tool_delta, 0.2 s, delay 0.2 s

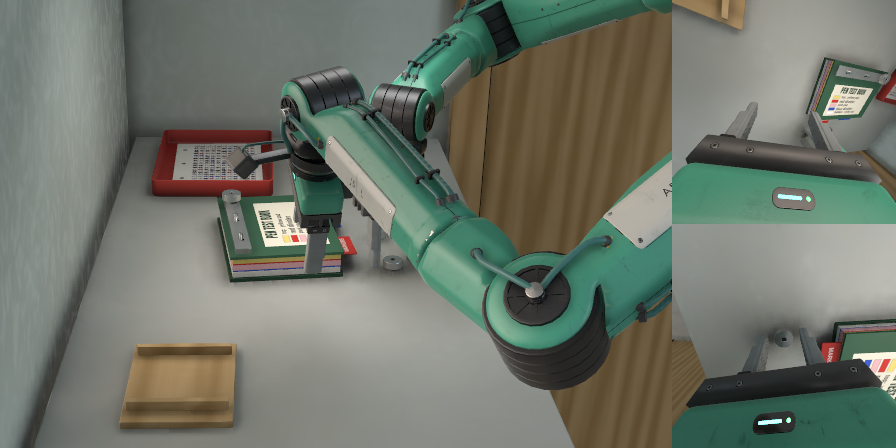R 97 647 1422, 0 100 0, -96 0 -29, 45. L -20 546 1246, -7 93 37, -18 -38 91, 75. Base. Camera 668, 1 39 92, 100 -3 0

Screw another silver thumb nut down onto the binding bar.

R499501506499500500500 B500500500
